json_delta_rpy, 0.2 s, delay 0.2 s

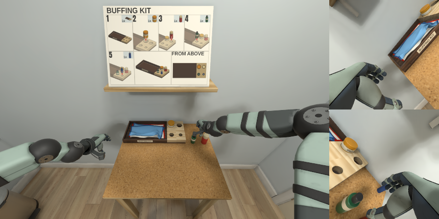R 602 -216 105, 18 -1 -98, 98 -1 18, 59, tips 12 4 105, 18 75 106, 3 76 106, -10 76 102. L 476 310 123, 18 -1 -98, -98 1 -18, 60, tips 13 -3 105, 18 -75 106, 3 -75 106, -11 -75 102. Base. Head 0 38. Camera 140 1 634, 79 0 -62, 0 -100 0

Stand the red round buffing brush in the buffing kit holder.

{"right": {"position": {"x": -6.5, "y": -10.6, "z": -0.8}, "rotation": {"roll": 0.0, "pitch": 0.3, "yaw": 0.0}}}
